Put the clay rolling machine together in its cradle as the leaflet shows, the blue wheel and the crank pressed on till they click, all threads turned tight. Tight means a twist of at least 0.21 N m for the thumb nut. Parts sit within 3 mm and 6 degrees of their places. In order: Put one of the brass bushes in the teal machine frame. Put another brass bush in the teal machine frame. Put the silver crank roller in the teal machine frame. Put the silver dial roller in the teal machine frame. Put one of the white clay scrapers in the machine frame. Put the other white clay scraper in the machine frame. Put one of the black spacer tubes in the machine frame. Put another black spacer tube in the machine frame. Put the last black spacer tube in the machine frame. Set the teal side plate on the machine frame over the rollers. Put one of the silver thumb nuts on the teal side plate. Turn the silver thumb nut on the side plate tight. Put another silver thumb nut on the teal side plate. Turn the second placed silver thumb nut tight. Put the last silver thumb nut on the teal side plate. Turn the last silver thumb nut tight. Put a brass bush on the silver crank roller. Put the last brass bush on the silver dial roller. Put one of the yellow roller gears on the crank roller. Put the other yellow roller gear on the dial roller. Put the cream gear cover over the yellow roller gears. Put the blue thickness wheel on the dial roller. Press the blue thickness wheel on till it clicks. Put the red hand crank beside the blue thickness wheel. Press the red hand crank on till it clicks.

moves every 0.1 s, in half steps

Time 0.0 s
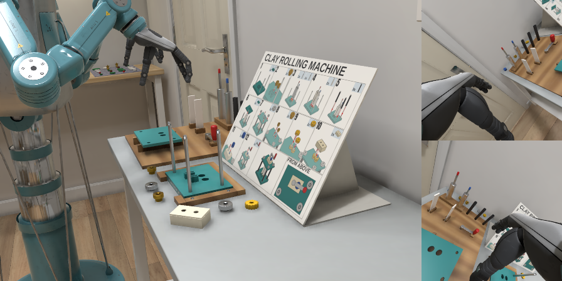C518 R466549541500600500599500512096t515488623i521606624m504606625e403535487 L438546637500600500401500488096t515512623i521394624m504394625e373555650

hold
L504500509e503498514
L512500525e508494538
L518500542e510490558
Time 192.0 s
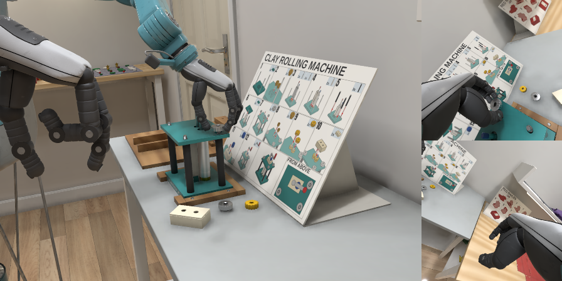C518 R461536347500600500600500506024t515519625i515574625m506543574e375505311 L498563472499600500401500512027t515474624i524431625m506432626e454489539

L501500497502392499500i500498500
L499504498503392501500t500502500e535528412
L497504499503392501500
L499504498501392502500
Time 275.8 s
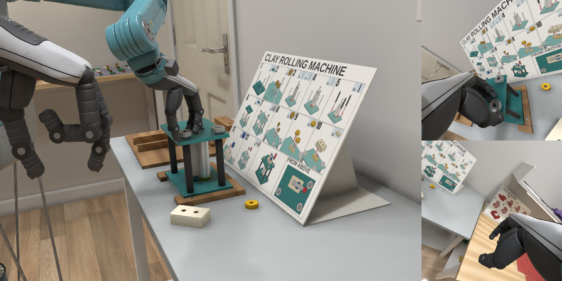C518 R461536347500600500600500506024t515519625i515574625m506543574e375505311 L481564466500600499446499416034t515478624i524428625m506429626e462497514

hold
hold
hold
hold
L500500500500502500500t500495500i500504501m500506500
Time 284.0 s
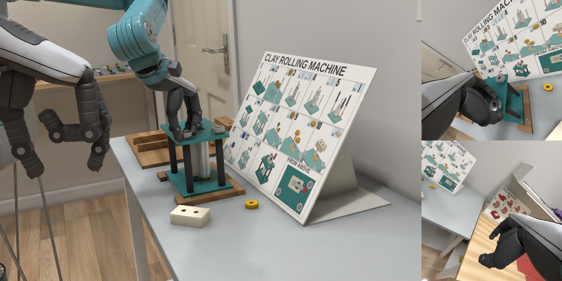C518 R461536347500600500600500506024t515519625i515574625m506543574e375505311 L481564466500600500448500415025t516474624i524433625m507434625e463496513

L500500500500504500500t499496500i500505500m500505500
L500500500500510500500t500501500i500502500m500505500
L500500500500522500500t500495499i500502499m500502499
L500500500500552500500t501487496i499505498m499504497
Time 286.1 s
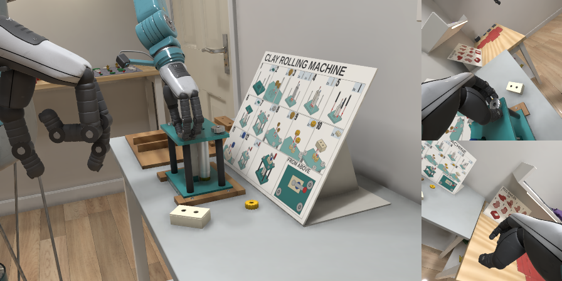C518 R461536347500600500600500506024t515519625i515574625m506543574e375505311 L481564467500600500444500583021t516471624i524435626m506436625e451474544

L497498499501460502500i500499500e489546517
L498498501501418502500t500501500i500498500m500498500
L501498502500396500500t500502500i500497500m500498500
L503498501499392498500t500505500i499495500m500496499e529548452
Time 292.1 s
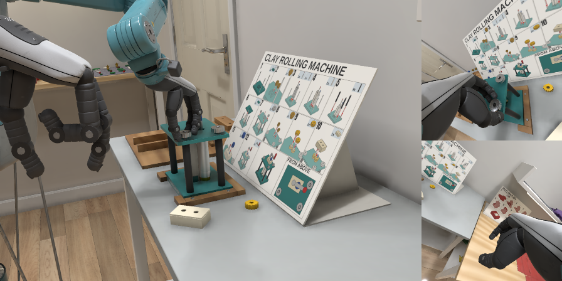C518 R461536347500600500600500506024t515519625i515574625m506543574e375505311 L481564466500600500448500414029t515476624i524431626m507431625e462497513

Lt500496500i500506500m500505500
Lt500496500i500506500m500505500
Lt500501500i500501500m500505500
Lt500497499i499503499m500501499
Lt501485496i498508497m499505497
Lt502478493i498512496m499508496
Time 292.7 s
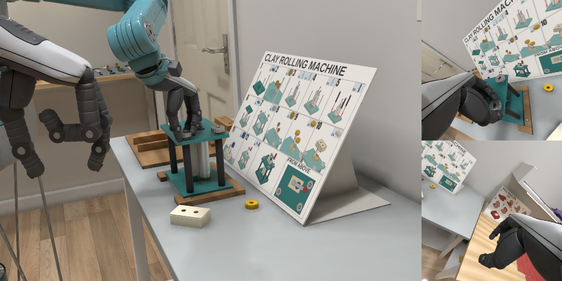C518 R461536347500600500600500506024t515519625i515574625m506543574e375505311 L481564466500600500448500415020t515472624i524437625m506436625e462497513

Lt502480494
L500500500500502500500m500508497
L500500500500514500500
L500500500500530500500
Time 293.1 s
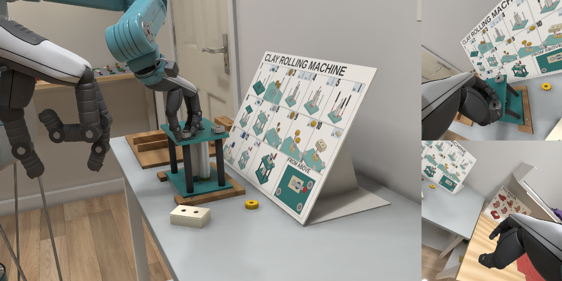C518 R461536347500600500600500506024t515519625i515574625m506543574e375505311 L481564466500600500442500419019t515471624i524437625m506436624e462497514

L500500500498556501500
L501500502498584501500e491468555
L501500502500598500500t502480494m500508497
L501500502500600500500t502477492i498513496m500509496
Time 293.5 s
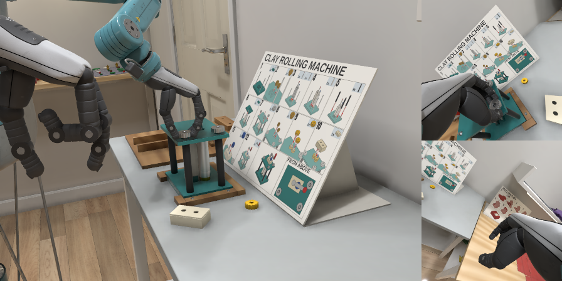C518 R461536347500600500600500506024t515519625i515574625m506543574e375505311 L481564466500600500405500468019t516471624i524437625m506437624e461491525

L501500502500600500500t502474491i498514496m499510496e470464578
L501500502500600500500t502473490i498515495m499511496
L501500502500600500500
L501500502498600501500e464468557
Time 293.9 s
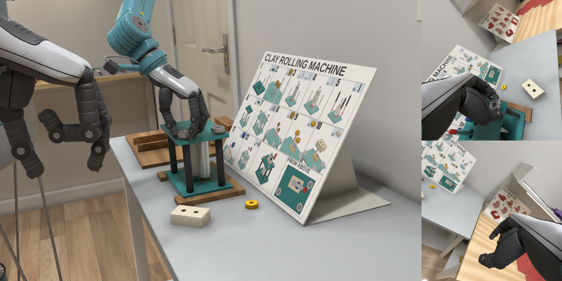C518 R461536347500600500600500506024t515519625i515574625m506543574e375504311 L481564466500600501409500541018t516470624i525437626m506437625e453484541

L501500502499598503500e473466541
L499500503499594503500
L501500502498562501500
L503498501
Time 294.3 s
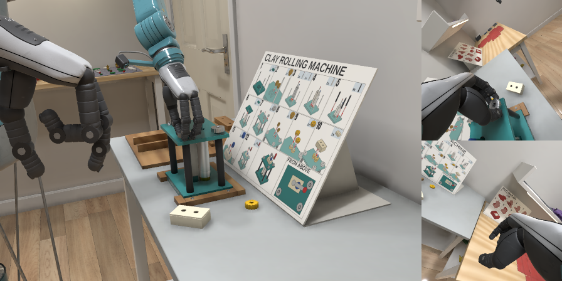C518 R461536347500600500600500506024t515519625i515574625m506543574e375505311 L481564466500600500443500582018t516470624i525437626m505436625e450476545

L503498501500504500500
hold
hold
L501496502t501478492i497513495m500510495
L500496500500492500500t500491497i499505498m500504498
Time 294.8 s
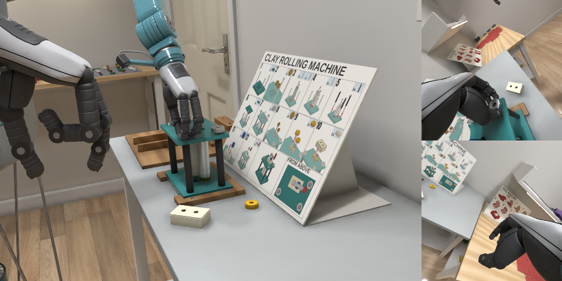C518 R461536347500600500600500506024t515519625i515574625m506543574e375505311 L481564466500600500445500583018t516470624i525437626m505437625e450475545

L500496500501458502500t500501500i500499500m500499500
L500496500501420502500t500501500
L501496502500398500500t500501500i500499500m500499500
L500498500501392497500t501502500i500498500m500499500
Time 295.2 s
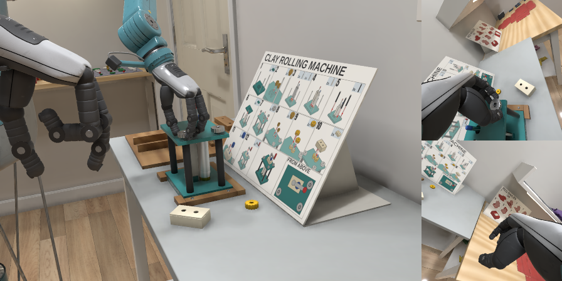C518 R461536347500600500600500506024t515519625i515574625m506543574e375505311 L481563466499600500417499555023t515472624i526435626m505434625e450486545

L500500500501392497500t501504500i500496500m500496500e540540431
L502500499500392500500t500505500i499493500m500495500
L500502500502392499500i499495500e540528410
L497504499503392501500i499498499m501498500
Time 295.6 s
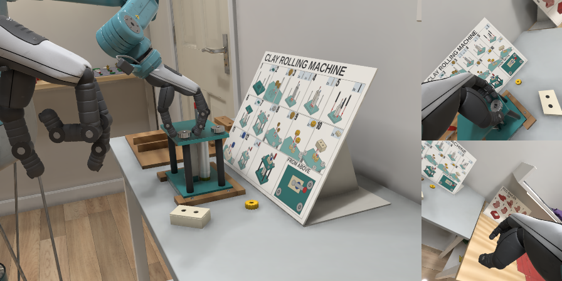C518 R461536347500600500600500506024t515519625i515574625m506543574e375505311 L481563466500600499405499468033t516477624i525428626m506430625e458494529

L499504498503392501500e523530414
L499506498503398501500e521506421
L500502500502434499500e514490447
L500500500502474499500
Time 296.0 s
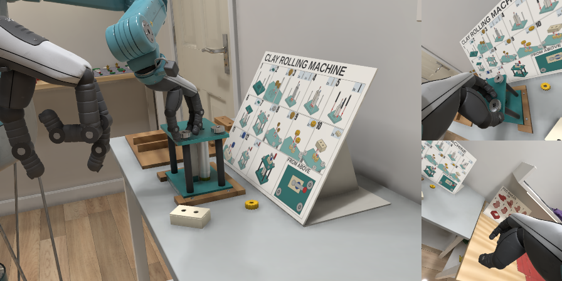C518 R461536347500600500600500506024t515519625i515574625m506543574e375505311 L481564466500600499444500417034t515478624i524428625m506429625e463496514

hold
hold
Lt500498500i499501500m500502500
Lt500496500i499504500m500505500
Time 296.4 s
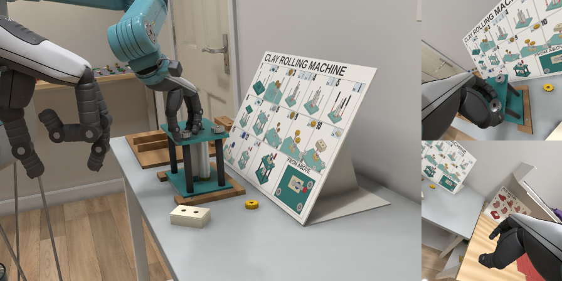C518 R461536347500600500600500506024t515519625i515574625m506543574e375505311 L481564466500600500448500414034t515478624i524428625m506429625e463496513

hold
Lt500496500i500503500m500505500
Li500503500m500505500
Lt499497500i500503500m500505500
Lt499502501i500503501m500500499
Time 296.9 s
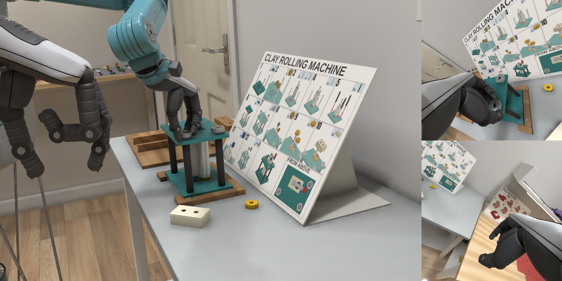C518 R461536347500600500600500506024t515519625i515574625m506543574e375505311 L481564466500600500448500414024t515474625i524435625m507435626e463496513

Lt500502500i500503500m500499499
Li500505500
Lt501489498i500504499m500506499
Lt502478494i499509497m499511497
Lt502475492i498511496m499513495
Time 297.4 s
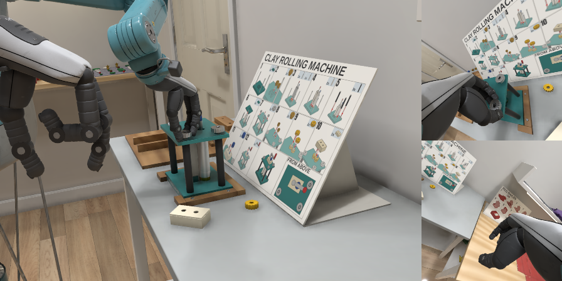C518 R461536347500600500600500506024t515519625i515574625m506543574e375504311 L481564466500600500448500414020t515472624i524437625m506436625e463496513

L500500500500502500500t502481494i498509497m499510496
L500500500500514500500
L500498500500530500500
L500498500500560500500t501482494
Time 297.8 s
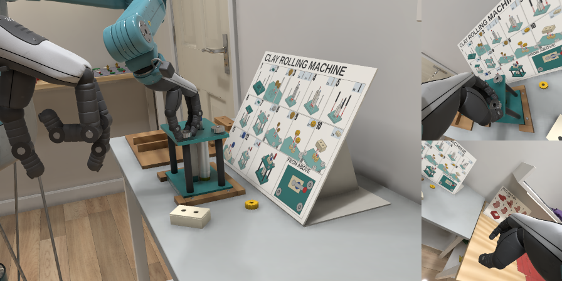C518 R461536347500600500600500506024t515519625i515574625m506543574e375505311 L481564466500600500435500424019t517471624i523436625m505437625e462495515

L501500502500590500500e492464557
L501500502498606501500t500480494i499510497
L500498500498606501500t500477492i499511496m500510495e474462583
L498498501500586500500t500475491i498512496m500512495
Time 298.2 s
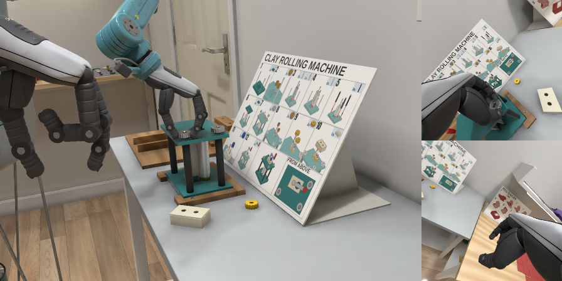C518 R461536347500600500600500506024t515519625i515574625m506543574e375505311 L481564466500600500401500489019t517471624i524437625m505437625e459488529

L498498501500562500500t500473490i498513495
L501498502500550500500t500474490e480482542
L501498502498546501500m500513494
L501498502498546501500
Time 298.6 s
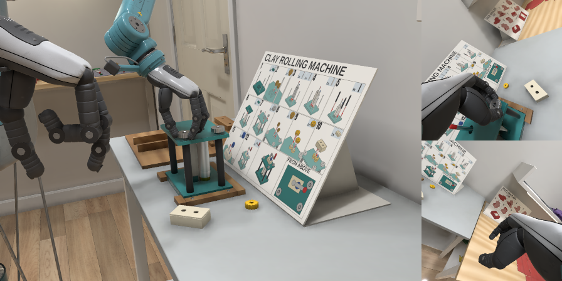C518 R461536347500600500600500506024t515519625i515574625m506543574e375505311 L481564466500600500404500528018t517470624i524436625m506437625e455484539

L501498502500546500500e483480528
L501498502500546500500
L501498502500546500500e482492526
L501498502498546501500e481500524
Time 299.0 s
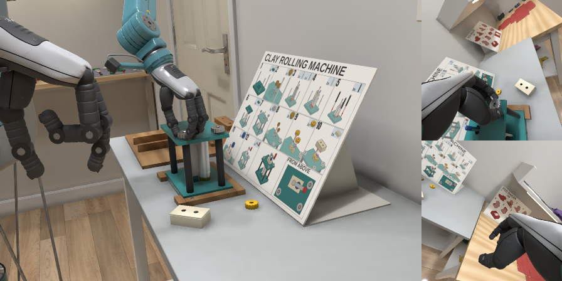C518 R461536347500600500600500506024t515519625i515574625m506543574e375505311 L481564466500600500420500559018t517470624i524436625m506437625e451481544

L501498502499546503500t499475491e486498518
L501498502501546502500e490496512
L501500502500544500500e494496507
L501498502500528500500
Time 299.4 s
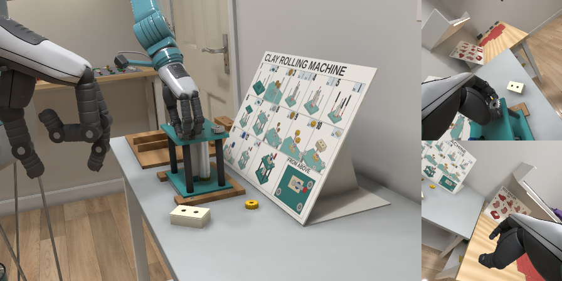C518 R461536347500600500600500506024t515519625i515574625m506543574e375504311 L481564466500600500443500582018t516470624i524436625m506437625e449481547

L501498502500510500500
hold
hold
L501496502t499486496i499507498m500508497
L501494502501492502500t500499500i500501500m500501500
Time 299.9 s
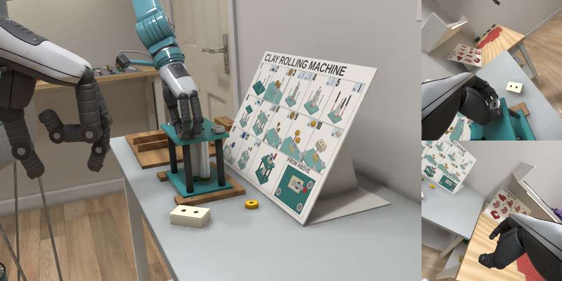C518 R461536347500600500600500506024t515519625i515574625m506543574e375504311 L481564466500600500445500584019t516471624i524436625m506437625e449480547

L498496501501462502500t500501500i500499500m500499500
L498498501501428502500t500501500i500499500m500499500
L501498502500406500500t500501499i500498499m500499499
L502498499499396498500t500502500i500498500m500499499e528540457
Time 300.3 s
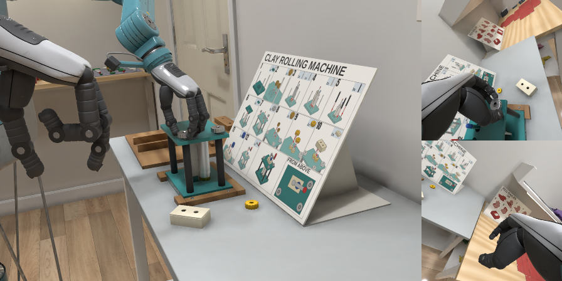C518 R461536347500600500600500506024t515519625i515574625m506543574e375504311 L481563467499600501414499552024t516472624i525433625m506433626e449488547

L502500499499394498500t500505500i499495500m500495499
L501500497500394500500i499495500
L499502498500394500500t500503500i499498500e539538412
L499504498502396499500
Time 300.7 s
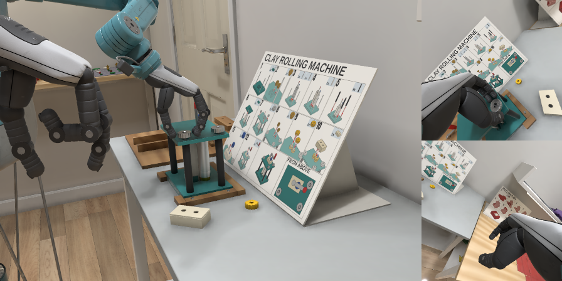C518 R461536347500600500600500506024t515519625i515574625m506543574e375505311 L481563466499600499403499477033t516477624i524428625m506429625e457496532

L499502498502424499500
L497502499502466499500
Lm501500500
hold
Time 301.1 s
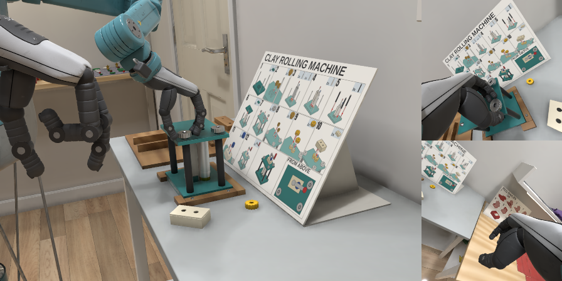C518 R461536347500600500600500506024t515519625i515574625m506543574e375505311 L481564466500600500416500446033t516477624i524429625m506428625e459500524

L500500500
hold
Lt499497500i500503500m500503500
Lt499496500i500504500m500504500
Li500504500m500504500
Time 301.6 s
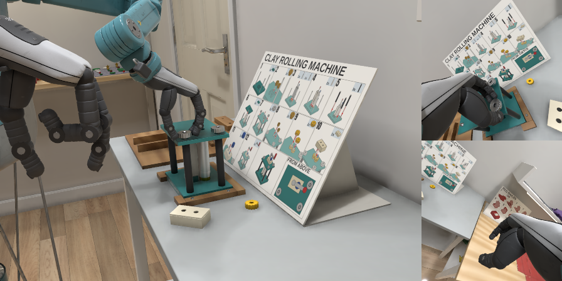C518 R461536347500600500600500506024t515519625i515574625m506543574e375505311 L481564466500600500416500446029t515475624i524431625m507431625e459500524

Lt500497500i500504500m500504500
Lt500497500i500504500m500504500
Lt500500501i500505500m500504500
Li500501500m499500500
Lt501489497i499505498m499504498
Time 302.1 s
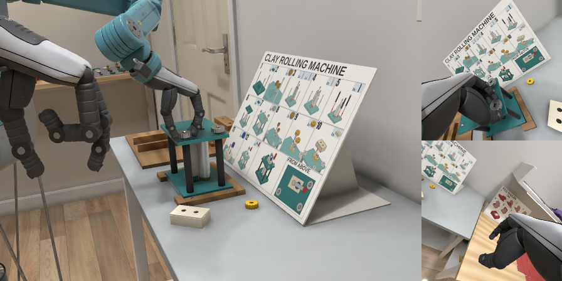C518 R461536347500600500600500506024t515519625i515574625m506543574e375505311 L481564466500600500416500446024t515474625i524436626m507435625e459500524

Lt502477492i498509496m499509496
Lt502477492i498510497m500510496
L500500500500504500500t502482494i499510497m500508497
L501500502500516500500i499511497m500509497
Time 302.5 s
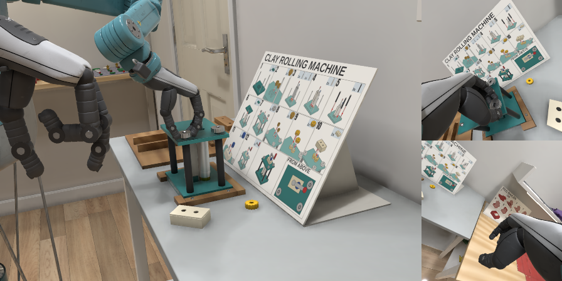C518 R461536347500600500600500506024t515519625i515574625m506543574e375505311 L481564466500600500415500447019t515470624i524436625m506436624e459500524

L501500502500524500500t501481494
L500500500500518500500
L500500500500514500500t501479493i498511497e499488509
L500500500501528502500t501478492m500509496
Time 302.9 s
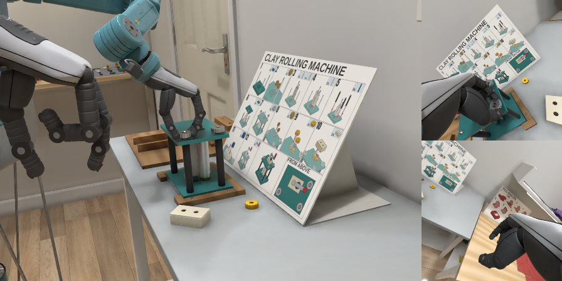C518 R461536347500600500600500506024t515519625i515574625m506543574e375505311 L481564466500600500409500459019t515471624i524436625m506437625e458498527

L500500500501544502500t502477492i498512496m500510496
L500500500500550500500
L500500500498552501500
L500500500498552501500t502476491i498513496e480478544
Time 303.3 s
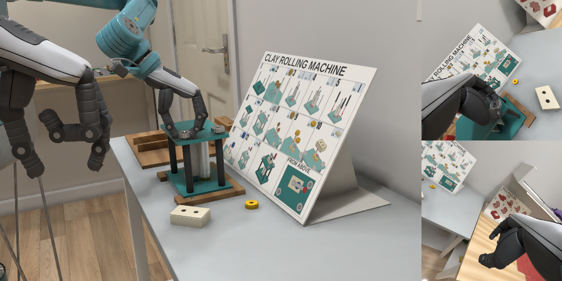C518 R461536347500600500600500506024t515519625i515574625m506543574e375504311 L481564466500600501401500488019t515471624i524436625m506437624e455495535

L500500500500552500500t502475491m499511496
L500500500500552500500
L501498502498550501500t502474490
L501500502498550501500m500511495
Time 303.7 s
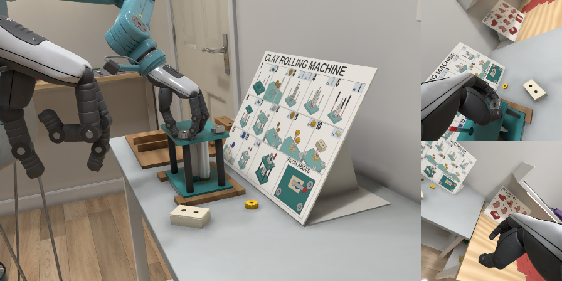C518 R461536347500600500600500506024t515519625i515574625m506543574e375504311 L481564466500600500405500532019t515470624i524436625m505437625e451491543

L501500502500552500500i497514495e484478525
L501500502500552500500
L500500500500552500500
L501500502501550502500
